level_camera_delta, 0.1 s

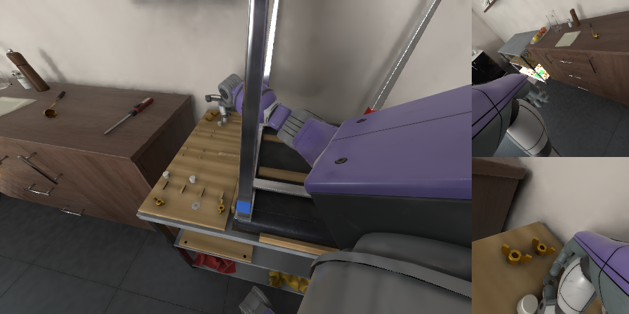R -59 408 657, -4 100 1, -18 -2 98, 9, tips 18 30 107, 18 62 108, 7 44 68, -10 41 59. L -498 -54 -195, 0 100 0, 77 0 -64, 96, tips 15 12 123, 21 -106 124, 4 -106 125, -13 -107 122. Base. Head -50 45. Camera 411, 0 71 71, 100 0 0

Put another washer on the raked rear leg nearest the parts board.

R500497500500500500491t500503498i501494498m500500497r500501499 L500500501 B500500500
